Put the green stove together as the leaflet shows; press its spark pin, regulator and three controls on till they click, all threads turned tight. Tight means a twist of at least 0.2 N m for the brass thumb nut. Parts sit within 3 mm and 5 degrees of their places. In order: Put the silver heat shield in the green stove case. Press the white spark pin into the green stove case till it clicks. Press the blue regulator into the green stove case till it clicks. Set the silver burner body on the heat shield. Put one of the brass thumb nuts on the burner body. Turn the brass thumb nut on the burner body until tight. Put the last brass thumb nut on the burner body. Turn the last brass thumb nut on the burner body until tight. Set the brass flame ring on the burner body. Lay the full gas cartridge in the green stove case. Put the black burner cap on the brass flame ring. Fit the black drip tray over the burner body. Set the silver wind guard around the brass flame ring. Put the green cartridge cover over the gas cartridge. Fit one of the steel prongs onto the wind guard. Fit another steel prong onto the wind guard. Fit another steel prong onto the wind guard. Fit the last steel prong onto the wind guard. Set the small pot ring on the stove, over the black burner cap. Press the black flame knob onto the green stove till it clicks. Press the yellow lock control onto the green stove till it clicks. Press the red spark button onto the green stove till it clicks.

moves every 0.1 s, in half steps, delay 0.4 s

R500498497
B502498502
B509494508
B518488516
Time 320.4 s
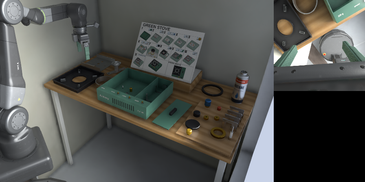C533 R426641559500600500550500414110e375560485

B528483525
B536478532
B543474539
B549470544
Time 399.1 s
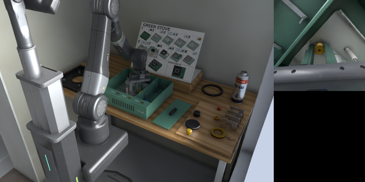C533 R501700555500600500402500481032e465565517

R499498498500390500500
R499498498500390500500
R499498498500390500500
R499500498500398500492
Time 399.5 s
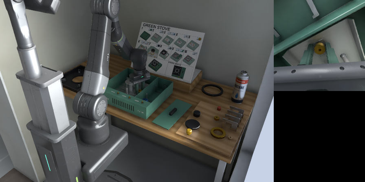C533 R501700555500600500429500430029e465565517

R499500498500432500500
R499500498500476500500
R500498500500536500500
R500498500500584500500
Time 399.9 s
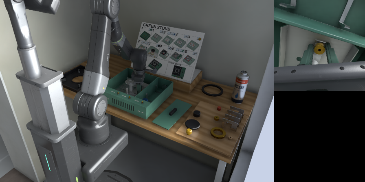C533 R501700555500600500501500400029e465565517

R500498500500606500500
R500498500500608500500
R500498500500608500496
R500498500500610500500
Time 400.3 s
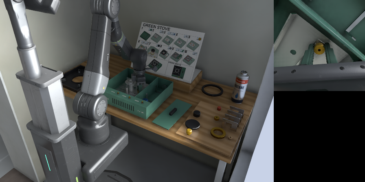C533 R501700555500600500502500400024e465565517

R500498500500610500500
R500498500500602500510
R500498500500568500505
R500498500500524500500
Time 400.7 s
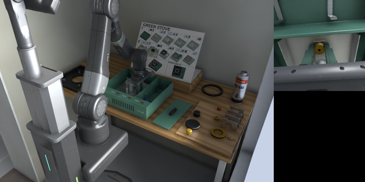C533 R501700555500600500430500429024e465565517

R499498498500466500500
R499500498500418500500
R499500498502394499500
R499500498500390500500
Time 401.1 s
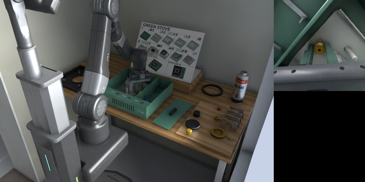C533 R501700555500600500402500481034e465565517

R499498498500390500500
R500498500500392500500
R501498497500392500500
R499500498500398500492
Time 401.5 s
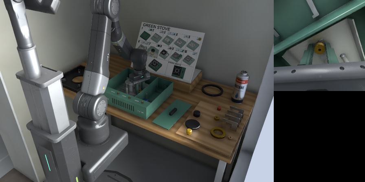C533 R501700555500600500429500430029e465565517

R499500498500430500500
R500500500500468500500
hold
hold
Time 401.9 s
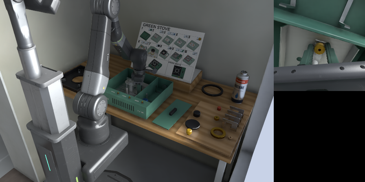C533 R501700555500600500500500400029e465565517

R500498500500500500496
hold
hold
R500498500500544500500
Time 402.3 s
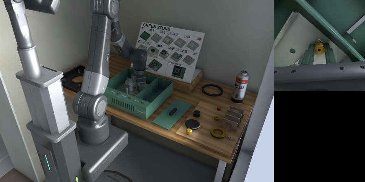C533 R501700555500600500523500403024e465565517

R500498500500590500500
R500498500500608500500
R500498500500610500500
R500498500500610500500
R500498500500610500500
R500498500500610500500
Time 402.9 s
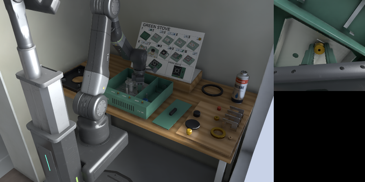C533 R501700555500600500482500402024e465565517

R500498500500604500510
R500498500500570500505
R500498500500526500500
R500498500500466500500
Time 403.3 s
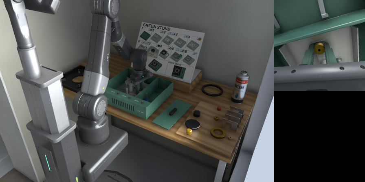C533 R501700555500600500417500444024e465565517

R500498500500418500500
R500498500500394500500
R500498500500390500500
R500498500500388500500
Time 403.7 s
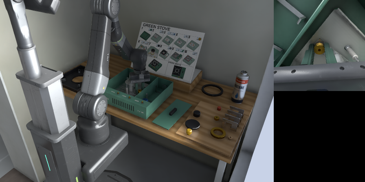C533 R501700555500600500402500478024e465565517

R499500498500390500500
R499500498500390500500
R499500498500398500492
R499498498500432500500
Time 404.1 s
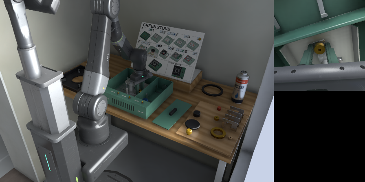C533 R501700555500600500444500417029e465565517

R500498500500476500500
R500498500500534500500
R499500498500584500495
R499500498500606500500
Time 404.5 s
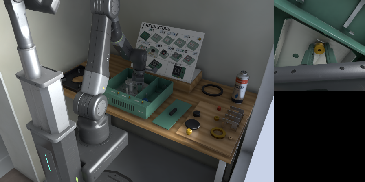C533 R501700555500600500516500401024e465565517

R499500498500610500500
R500500500500608500500
R500500500500608500500
R500498500500610500500
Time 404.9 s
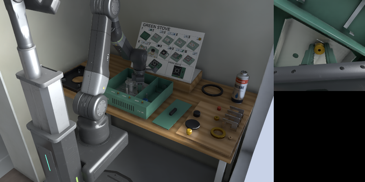C533 R501700555500600500482500402024e465565517

R500498500500604500510
R500498500500568500505
R500498500500524500500
R500498500500464500500
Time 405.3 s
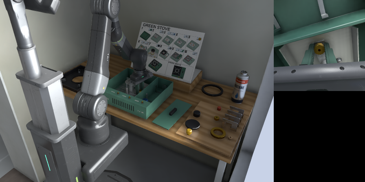C533 R501700555500600500417500444024e465565517

R500498500500416500500
R500500500500394500500
R499500498500392500500
R499500498500392500500
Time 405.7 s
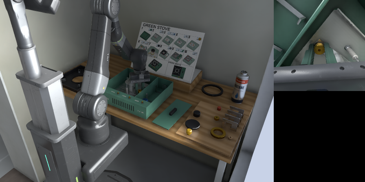C533 R501700555500600500402500478030e465565517

R499498498500390500500
R499498498500390500500
R499498498500398500492
R500500500500432500500
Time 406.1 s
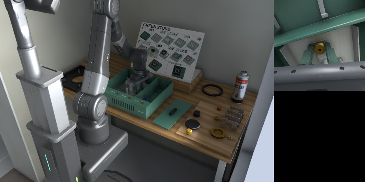C533 R501700555500600500444500417029e465565517

R500500500500476500500
R499500498500534500500
R499500498500582500500
R499500498500606500500
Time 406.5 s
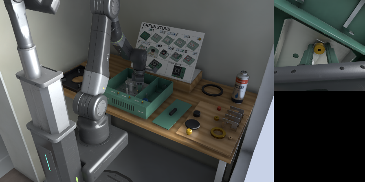C533 R501700555500600500516500401029e465565517

R499500498500610500496
R500500500500610500500
R500500500500610500500
R500500500500610500500
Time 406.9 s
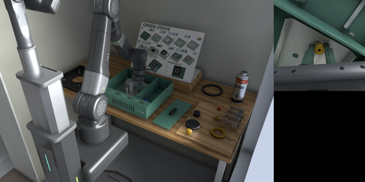C533 R501700555500600500483500402024e465565517

R500498500500602500510
R500498500500568500505
R500498500500524500500
R500500500500466500500
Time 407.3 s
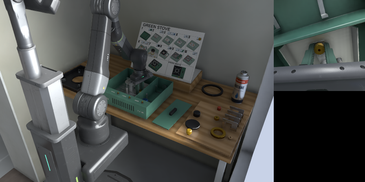C533 R501700555500600500417500445024e465565517

R499500498500418500500
R499500498500394500500
R499498498502390499500
R499498498502390499500
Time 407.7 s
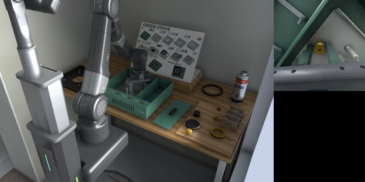C533 R501700555500600500402500478032e465565517

R499498498500390500500
R500500500500390500500
R500500500500398500492
R499498498500432500500
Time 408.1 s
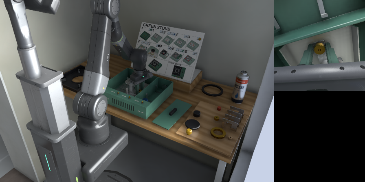C533 R501700555500600500444500417029e465565517

R499498498500470500500
R499498498500490500500
hold
R499498498500500500496
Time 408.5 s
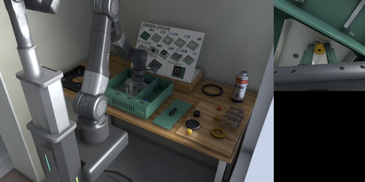C533 R501700555500600500516500401027e465565517

hold
hold
hold
R499498498500546500500
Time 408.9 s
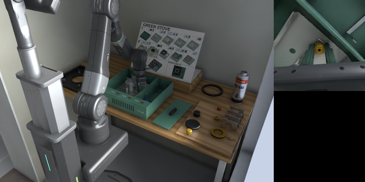C533 R501700555500600500524500403024e465565517

R499500498500590500500
R499500498500608500500
R499498498500608500500
R500498500500610500500
R500498500500610500500
R500498500500610500500
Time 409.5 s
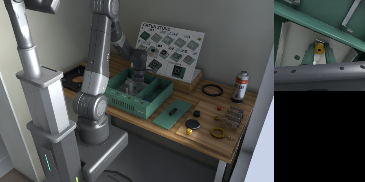C533 R501700555500600500472500404024e465565517

R500498500500602500510
R500498500500568500505
R500498500500524500500
R500498500500464500500
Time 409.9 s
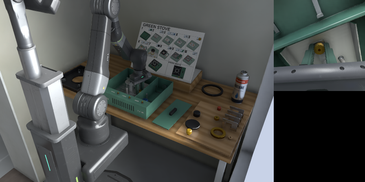C533 R501700555500600500412500453024e465565517

R499500498500416500500
R499500498500394500500
R499500498500392500500
R499498498500392500500
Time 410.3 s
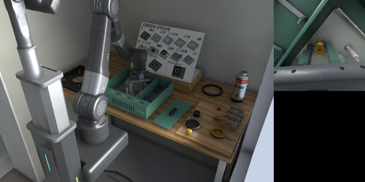C533 R501700555500600500404500471029e465565517

R499498498500390500500
R499498498500390500500
R500500500500398500492
R500500500500432500500
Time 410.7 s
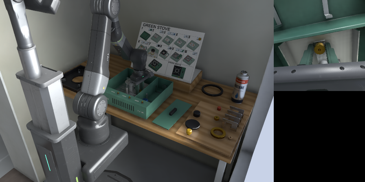C533 R501700555500600500453500412029e465565517

R499500498500476500500
R501498497500536500500
R501498497500582500500
R500498500500604500500
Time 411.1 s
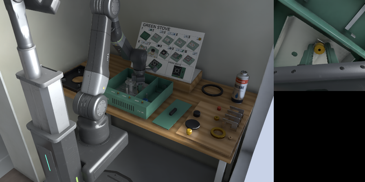C533 R501700556500600500519500402029e465565517

R500498500500610500500
R500498500500610500496
R500498500500610500500
R500498500500610500500
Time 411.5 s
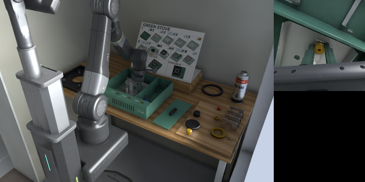C533 R501700555500600500473500404024e465565517

R500498500500602500510
R500498500500568500505
R500498500500524500500
R501498497500466500500
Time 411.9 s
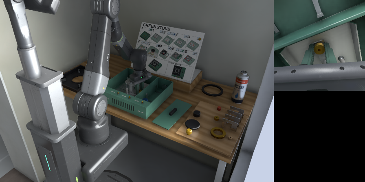C533 R501700555500600500412500453024e465565517

R501500497500418500500
R499500498500394500500
R499500498500390500500
R499498498500390500500
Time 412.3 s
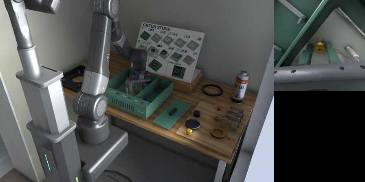C533 R501700555500600500404500471029e465565517

R499498498500390500500
R499498498500390500500
R499500498500398500492
R500500500500432500500
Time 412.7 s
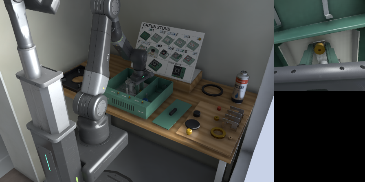C533 R501700555500600500453500412029e465565517

R500500500500476500500
R499498498500536500500
R499498498500584500500
R499498498500606500500
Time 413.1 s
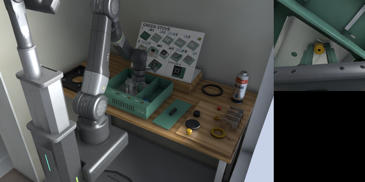C533 R501700555500600500519500402029e465565517

R499498498500608500496
R499498498500608500500
R500498500500610500500
R500498500500610500500
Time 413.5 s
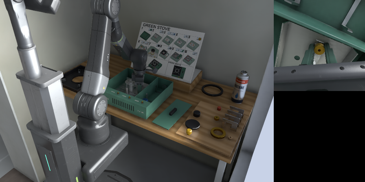C533 R501700555500600500472500404024e465565518

R500498500500602500510
R500498500500568500505
R500498500500524500500
R501498502502466499500
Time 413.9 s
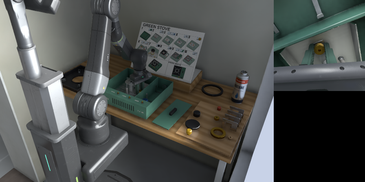C533 R501700555500600500412500453024e465565518

R501498502502418499500
R499498498500394500500
R499500498500390500500
R499500498500390500500
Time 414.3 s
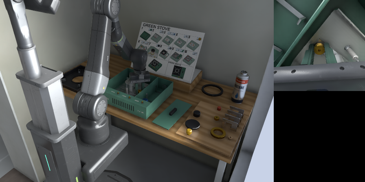C533 R501700555500600500404500471034e465565517

R499500498500390500500
R499498498500390500500
R499498498500398500492
R500498500500432500500
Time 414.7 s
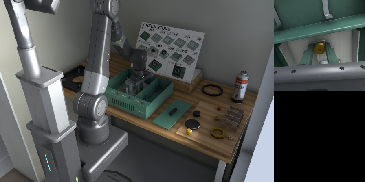C533 R501700555500600500453500412029e465565517

R500500500500468500500
R499500498
hold
R499500498500500500496
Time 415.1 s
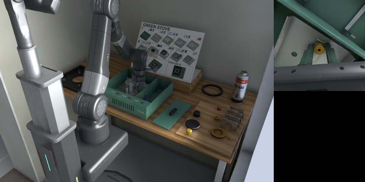C533 R501700555500600500519500402024e465565517

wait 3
R499500498500546500500
R499500498500590500500
R499500498500608500500
R499500498500608500500
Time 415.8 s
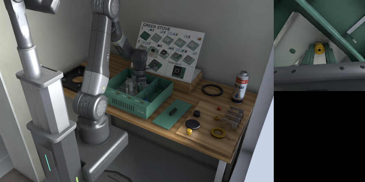C533 R501700555500600500524500403024e465565517

R500500500500610500500
R500500500500610500500
R500500500500608500500
R500500500500602500510
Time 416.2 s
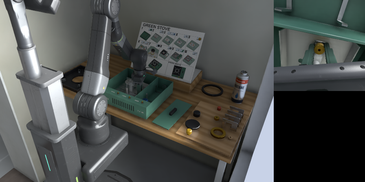C533 R501700555500600500454500411024e465565517

R500500500500570500505
R500500500500524500500
R500500500500464500500
R500500500500416500500
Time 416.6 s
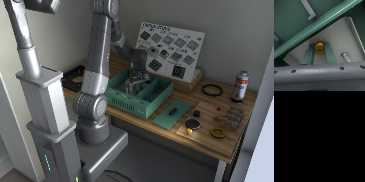C533 R501700555500600500405500470024e465565517

R499498498500396500500
R499498498500392500500
R499498498500390500500
R500500500500390500500
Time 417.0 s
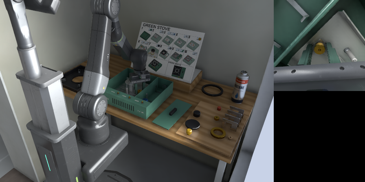C533 R501700555500600500411500454029e465565517

R500500500500390500500
R499500498500398500472
R499498498500432500500
R499498498500468500500
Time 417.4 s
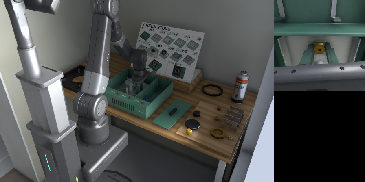C533 R501700555500600500471500404029e465565517

hold
hold
hold
hold
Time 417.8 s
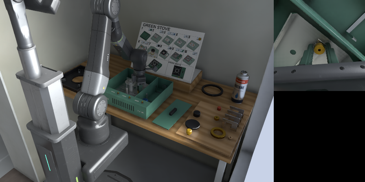C533 R501700555500600500523500403024e465565517

hold
R499500498500532500500
R499500498500566500500
R499500498500580500500
R499500498500580500500
R499500498500578500500
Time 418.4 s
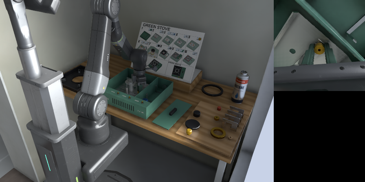C533 R501700555500600500515500401023e465565517

R500500500500578500500
R500500500500580500500
R500500500500580500500
R500500500500580500500
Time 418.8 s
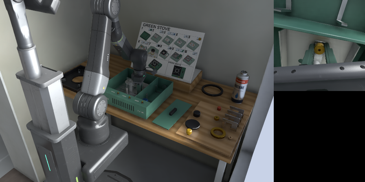C533 R501700555500600500458500409023e465565517

R500498500500574500500
R500498500500548500500
hold
hold
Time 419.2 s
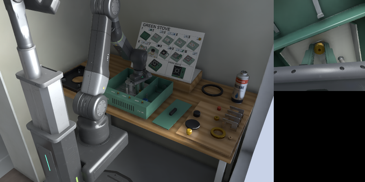C533 R501700555500600500415500448023e465565517

hold
R500498500500500500510
R500498500500500500505
hold
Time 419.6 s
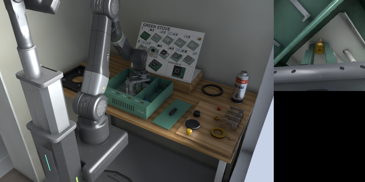C533 R501700555500600500406500467023e465565517

hold
R499500498
hold
R499500498500478500500
R499500498500440500500
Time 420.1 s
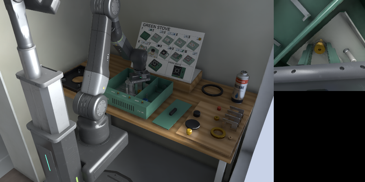C533 R501700555500600500406500467028e465565517

R499498498500414500500
R499498498500404500500
R499498498500402500500
R500500500500402500500
